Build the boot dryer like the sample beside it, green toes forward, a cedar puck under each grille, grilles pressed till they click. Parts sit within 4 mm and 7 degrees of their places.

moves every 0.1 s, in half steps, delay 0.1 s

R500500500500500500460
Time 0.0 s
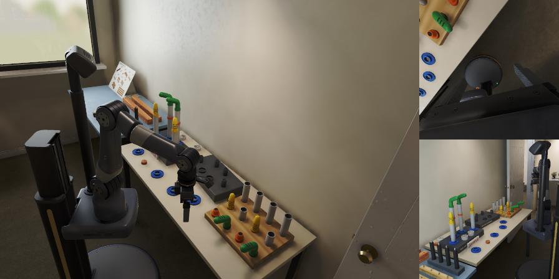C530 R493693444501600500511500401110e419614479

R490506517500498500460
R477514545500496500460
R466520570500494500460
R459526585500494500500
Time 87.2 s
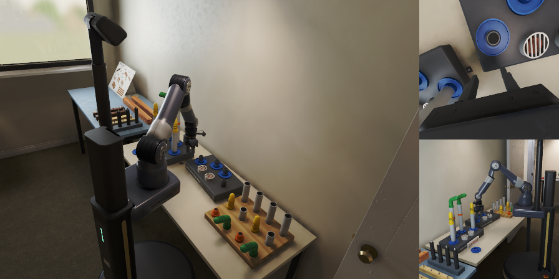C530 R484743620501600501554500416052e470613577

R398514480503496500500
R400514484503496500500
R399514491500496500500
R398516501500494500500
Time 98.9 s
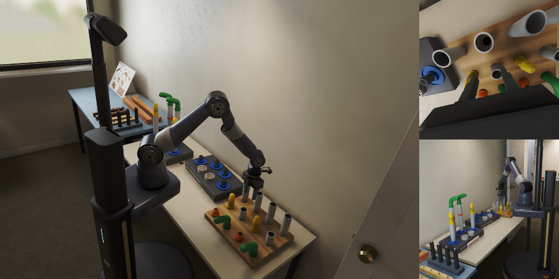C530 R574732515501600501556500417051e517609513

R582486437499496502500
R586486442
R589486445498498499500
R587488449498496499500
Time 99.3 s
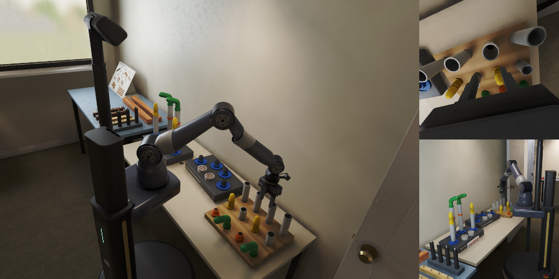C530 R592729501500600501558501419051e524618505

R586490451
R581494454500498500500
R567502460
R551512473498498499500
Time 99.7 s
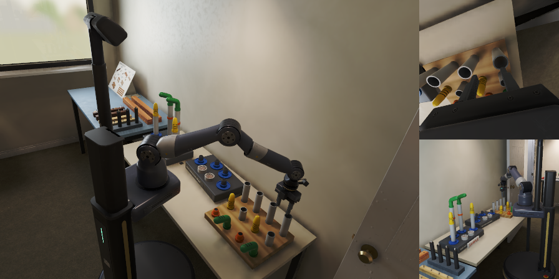C530 R610727490499600501560501420051e532634499

R530512484
hold
R501498498
hold
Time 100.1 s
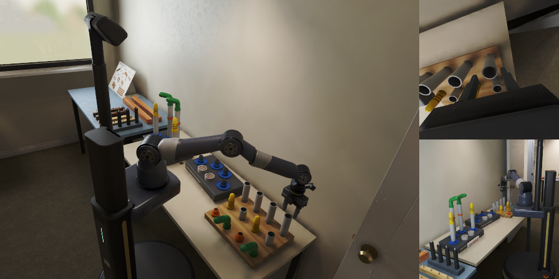C530 R615730487500600500560500420051e535646497

hold
R497532497500500500507
R495564496
R496568499
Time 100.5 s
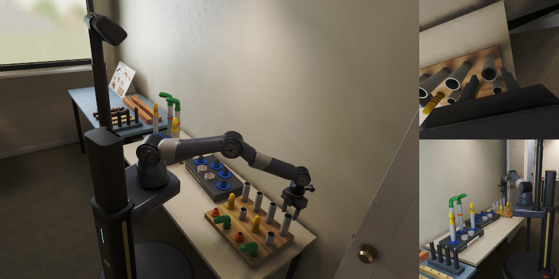C530 R615735486499600500560501420058e536647497

R497548500
R497526500
hold
hold
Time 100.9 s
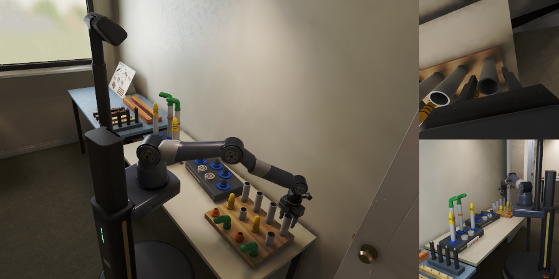C530 R615744486500600500560500420058e537654497

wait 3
R499496502
hold
hold
R497498500
hold
R497498500500500500468
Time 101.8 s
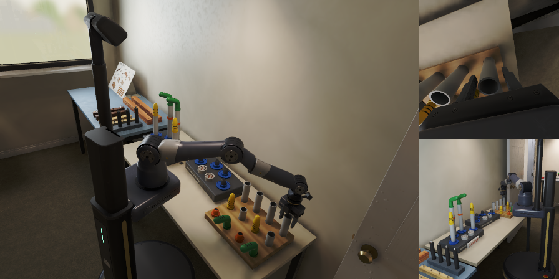C530 R615743486500600500560500420058e537654497

hold
hold
hold
hold
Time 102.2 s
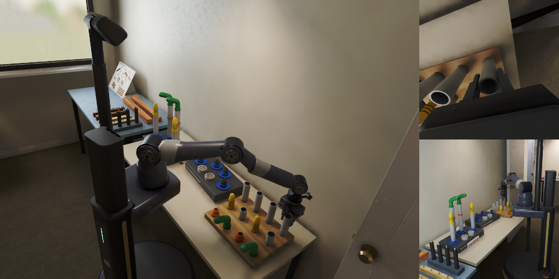C530 R615743486500600500560500420038e537654497

hold
R497482500
R497452500
R499430502
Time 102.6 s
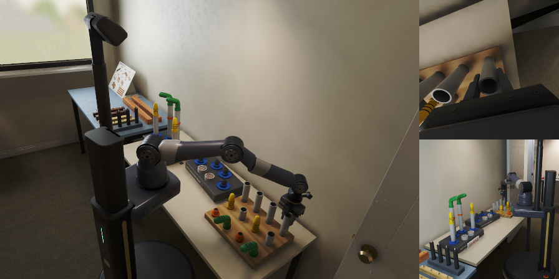C530 R615741486500600500560500420037e537653497

R500422500
R496418502
R493406505
R485400514
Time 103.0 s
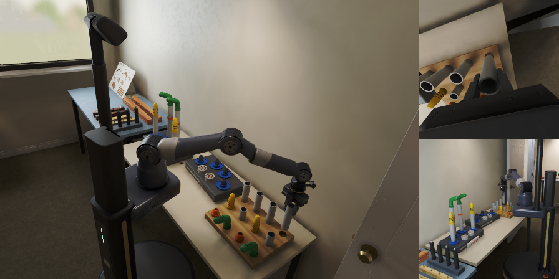C530 R615724486500600500560500420037e535643497

R476400521
R461412532
R446422546
R435442555
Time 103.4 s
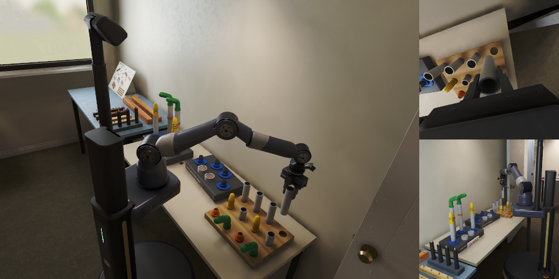C530 R608704492500600500560500420037e528627500

R429460563
R424474569
R424482569
R422486570
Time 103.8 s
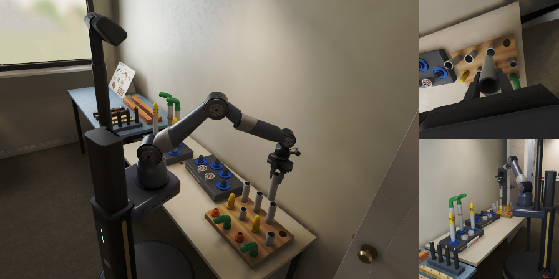C530 R593696507500600500560500420037e516608507

R424492571
R425498576
R428508575500502500500
R428514575500504500500
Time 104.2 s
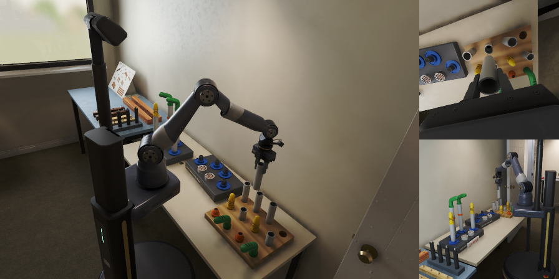C530 R577695523500600500560500420037e504597514

R431516575500504500500
R432516574500506500500
R430516577502506501500
R430518577502506501500
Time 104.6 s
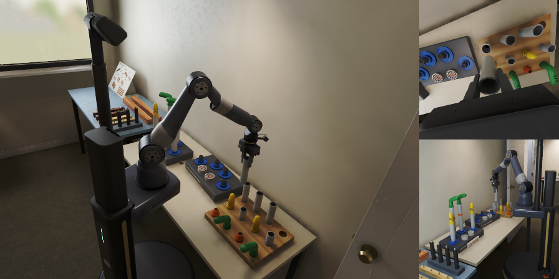C530 R562699540500600500557500418037e496593521

R432518574500506500500
R434520572500504500500
R439520566503504500500
R452522551503504500500
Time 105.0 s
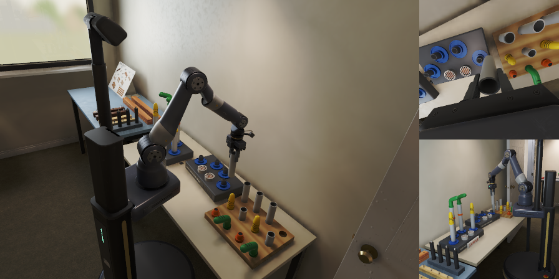C530 R548704557500600500554500416037e490590528

R467526535
R479522521500502500500
R492508509
hold
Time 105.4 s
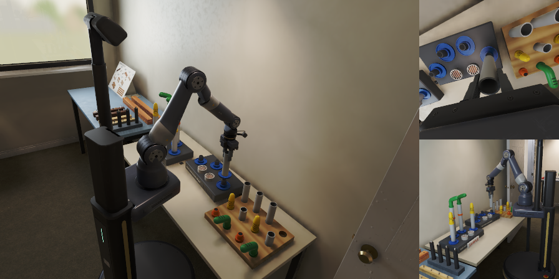C530 R541709564501600500552500415037e489591533

hold
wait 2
R500500497
R501500496
hold
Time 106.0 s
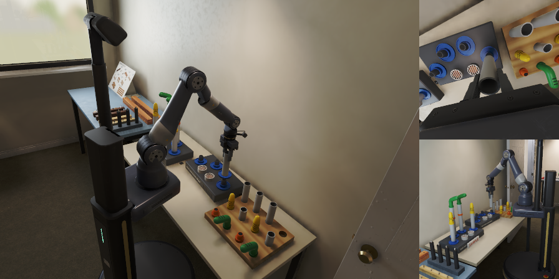C530 R541709564501600500552500415037e489591533

hold
R500500500
hold
R497510500
R497530500499500502500
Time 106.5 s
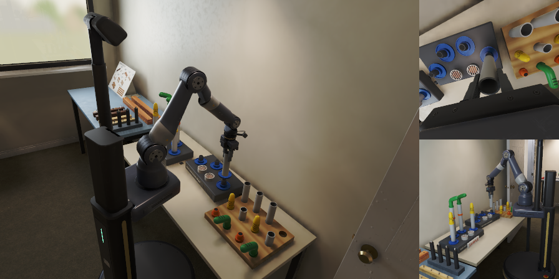C530 R542709564501600500552500415037e489591533

R497540500
R499534502
R498526499
R498522499
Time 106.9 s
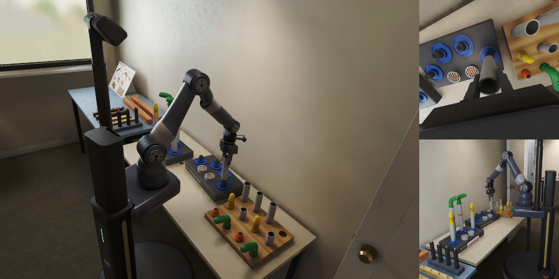C530 R541716564500600500552500415037e493595536

R498522499
R498524499
R498524499
R498520499
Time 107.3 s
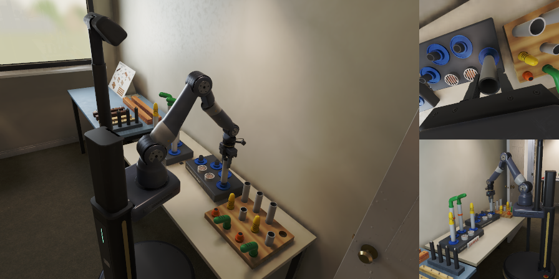C530 R541722564500600499552499414037e496597538

R498516499
R498510499
R498504499
hold
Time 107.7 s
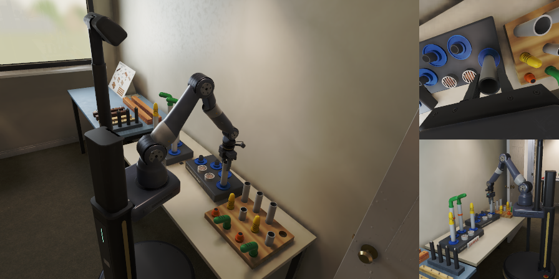C530 R541726564500600500552499415037e498599539

R498500499
hold
hold
R498498499500500500522
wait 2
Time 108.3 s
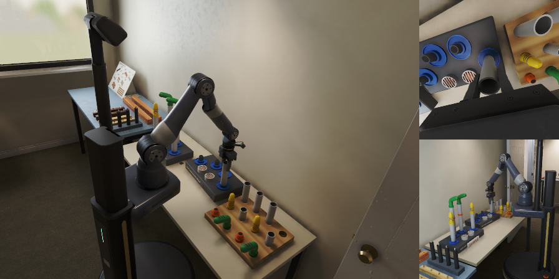C530 R541726564500600500552500415038e498599539

R500500500
hold
hold
R498482499
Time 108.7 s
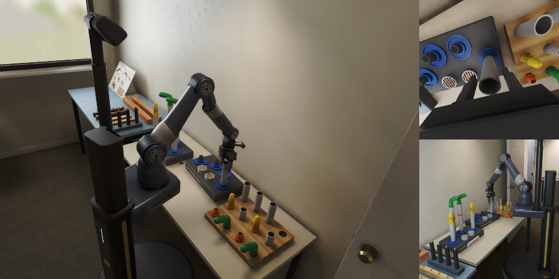C530 R541726564500600500552500415059e499599539

R498452499
R503430497
R508426491
R525440474502498501500
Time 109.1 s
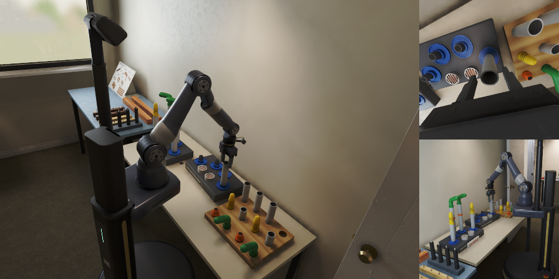C530 R542717564500600500552500415059e494595536

R552462450502496501500
R571486432500496500500
R575506427
R575518427500496500500
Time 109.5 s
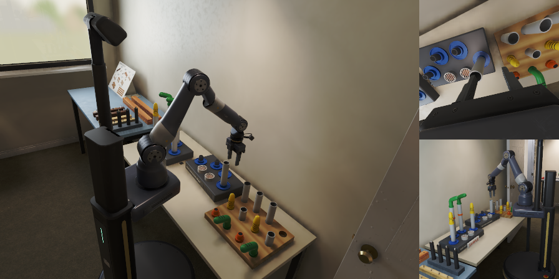C530 R551708554500600500554500416059e494593529

R573524429500496500500
R573526429498496499500
R575526427498496499500
R573526429
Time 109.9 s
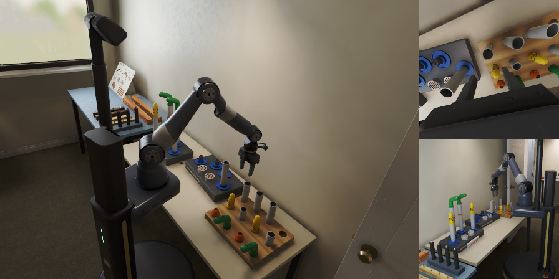C530 R566712540499600500556501417059e506600523

R572526427500498500500
R572526430501496498500
R572528430500496497500
R571530432498496499500
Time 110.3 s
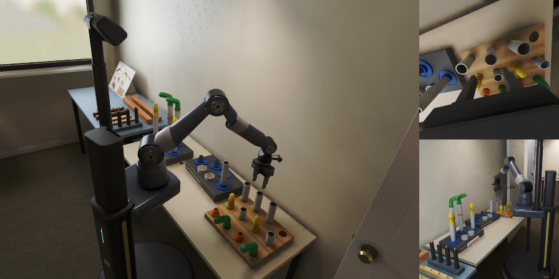C530 R584719522499600501558501419059e517610516

R564530436
R551532449500498500500
R535532464
R520524480
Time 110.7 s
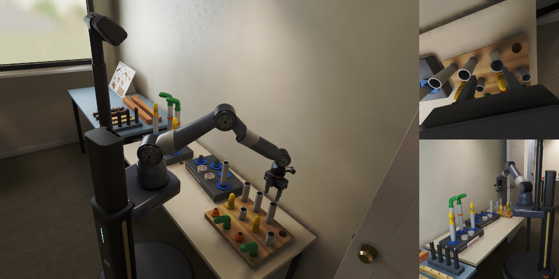C530 R598726508499600500560501420059e527623509

R507510492
hold
hold
hold
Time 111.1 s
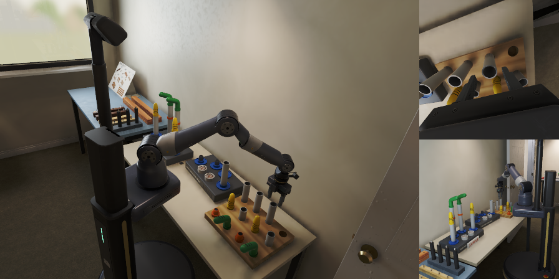C530 R601729505499600500560501420059e529627507

hold
R497498503
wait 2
R497498500
hold
R497504500
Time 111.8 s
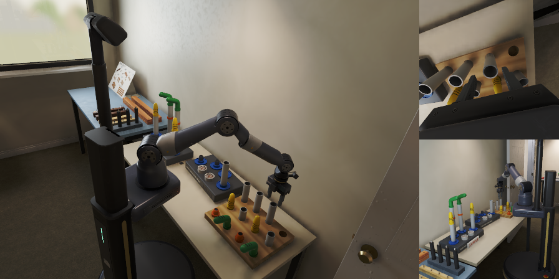C530 R601729506499600500560500420059e529627508

R497534497
R497564495
R498566496
R498550499
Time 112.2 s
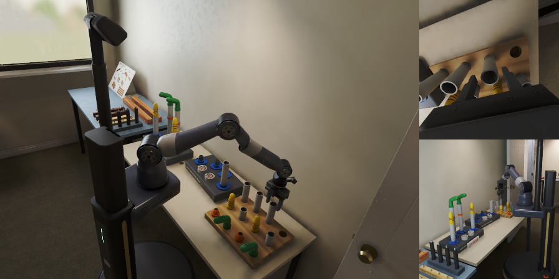C530 R600739505499600500560501420059e531631507

R497526500
hold
hold
hold
R498498499500498500468
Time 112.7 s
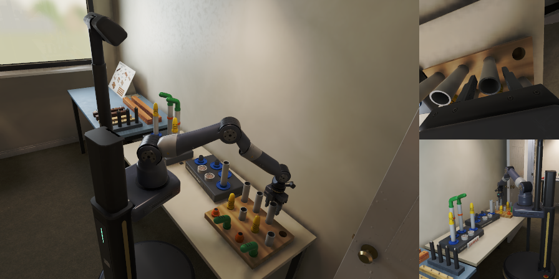C530 R600744505499600500560500420059e533635507

hold
hold
hold
hold
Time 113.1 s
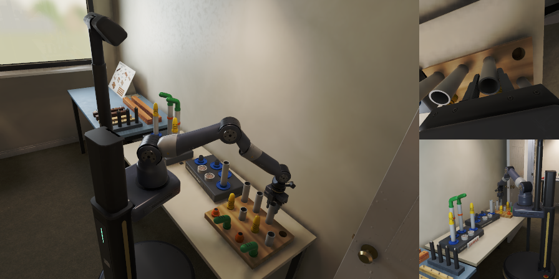C530 R601744505499600500561500421038e533635507

hold
R499480502
R499450502
R499428502
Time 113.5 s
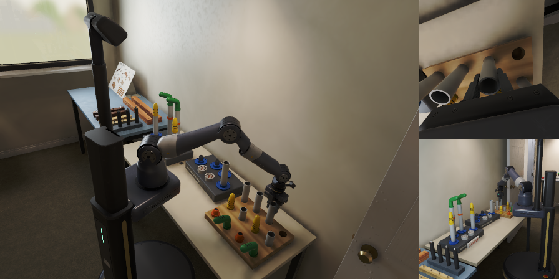C530 R601742505499600500561500421037e532634507

R497420500
R496412505
R492402512
R489398525
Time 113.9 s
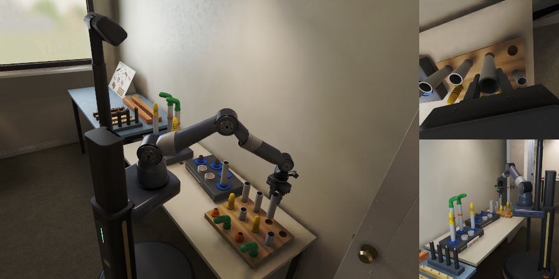C530 R600725506500600500561500421037e527624507

R483400538
R473414551
R465426567
R454442579
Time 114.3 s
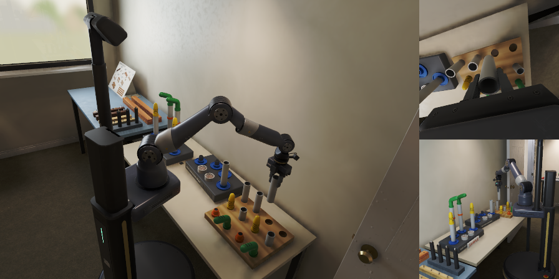C530 R597705514500600500561500421037e520612511

R446462586
R442480587
R439496587
R436506588
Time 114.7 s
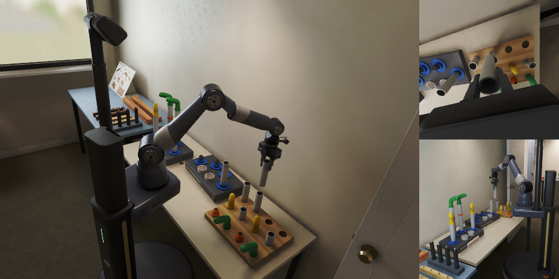C530 R586696532500600500561500421037e510603520

R435510586500502500500
R436510585
R435512586501504498500
R435514586500506500500
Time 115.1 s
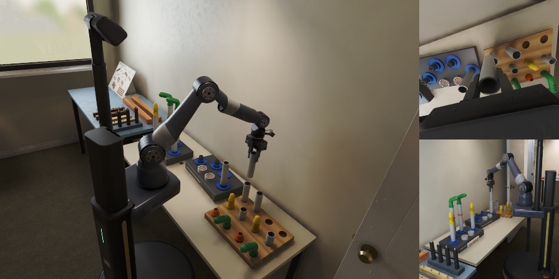C530 R572698552500600500560500420037e503599528

R436514585500508500500
R437516586500508500500
R437516586502506501500
R441518582502506501500
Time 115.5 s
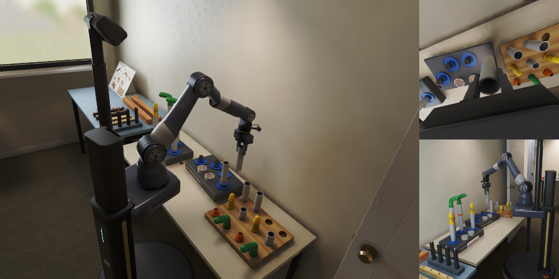C530 R559701572500600499556499417037e497597537

R444520576500506500500
R453522560
R464526543
R480520525
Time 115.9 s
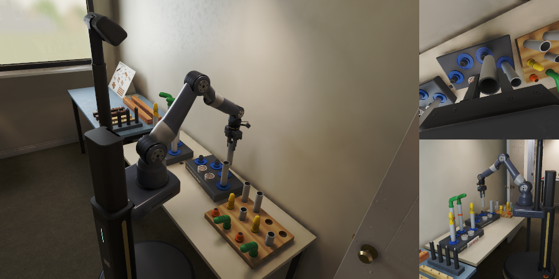C530 R547706589500600499552499415037e493599546

R492508509
hold
hold
hold
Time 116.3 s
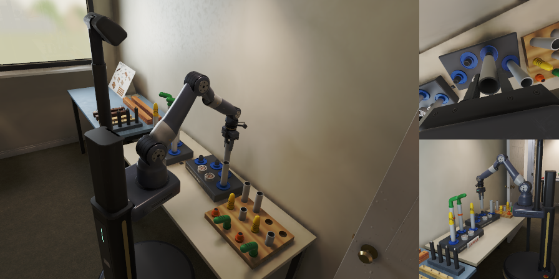C530 R544709592500600499552500415037e493600548

hold
R501500496
hold
hold
hold
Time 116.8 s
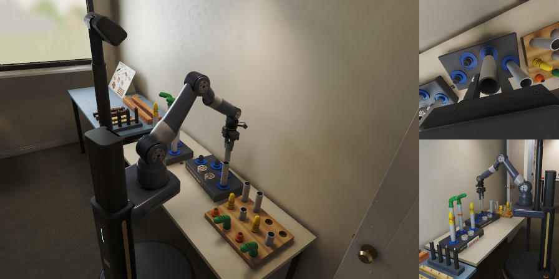C530 R545709592500600499552500415037e493600548

R498518499
R497536500
R497538500
R498528499
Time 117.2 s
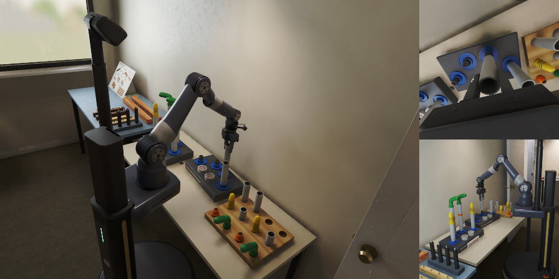C530 R545713592500600499552500415037e495602549

R498522499
R498522499
R498524499
R500524497
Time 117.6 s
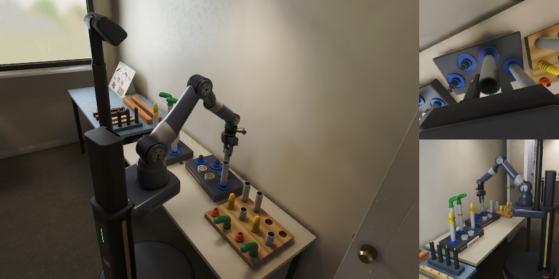C530 R544719592500600499552500415037e497605551

R498522499
R498518499
R498512499
R498506499
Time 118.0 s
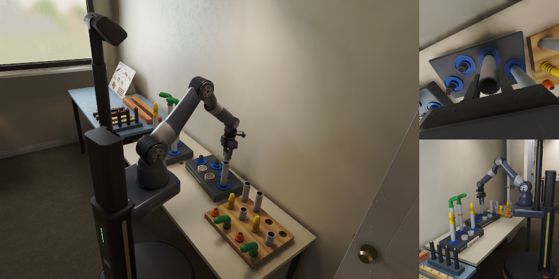C530 R545725592500600499552499415037e499607553

R498502499
hold
hold
R497500497502502501522
hold
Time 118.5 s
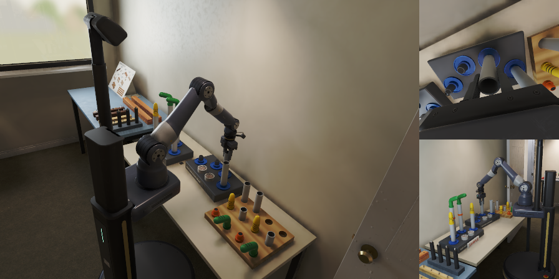C530 R545726592500600499552499415037e499608553

hold
hold
R501498498
hold
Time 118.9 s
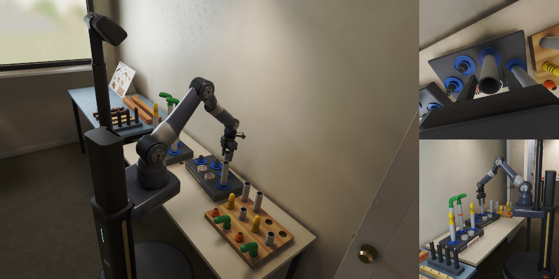C530 R544726592499600500552500414059e499608553

R498494499
R498468499
R500440497
R504428493500498500500
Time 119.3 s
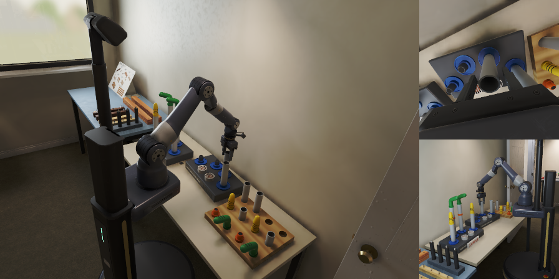C530 R544723592499600500552500414059e498607552

R509432484
R526448459500498500500
R541472432500498500500
R551494417500496500500
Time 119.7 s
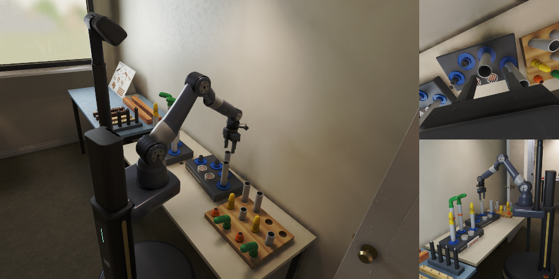C530 R547709588500600500553500415059e495600546

R555508413
R554520412500496500500
R551524415
R551526415500496500500
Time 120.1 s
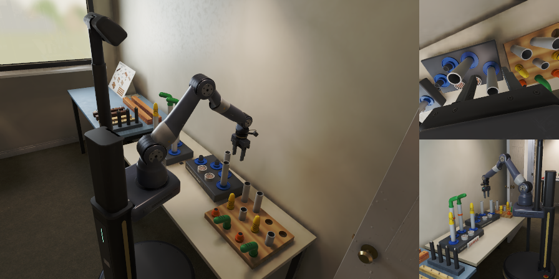C530 R559711569499600500555500417059e501600538

R553526416
R553526416500496497500
R553526416
R550526416500496500500
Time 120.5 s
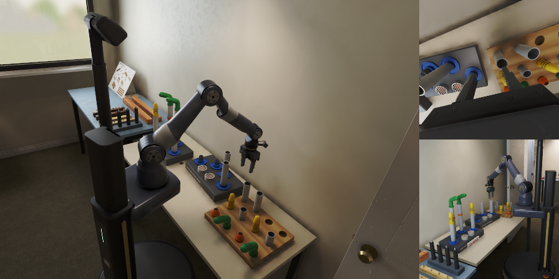C530 R570717550500600500557500418059e509604530

R551528417
R547530422498498499500
R540532434498498499500
R530532451
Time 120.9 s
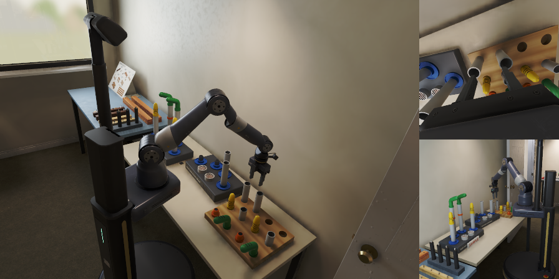C530 R581723532500600500559500419059e517611521

R519530469500498500500
R508516485
R501504496
hold
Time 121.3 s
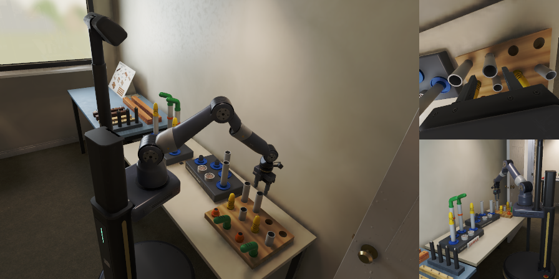C530 R586729524499600500560501420059e522617517

hold
hold
R497498500
R496498502
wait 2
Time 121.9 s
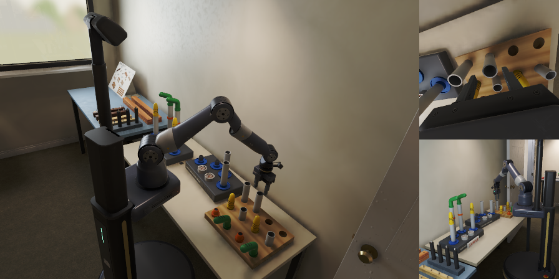C530 R586729525499600500560500420059e522616518

hold
R500534497
R500568494
R498570496
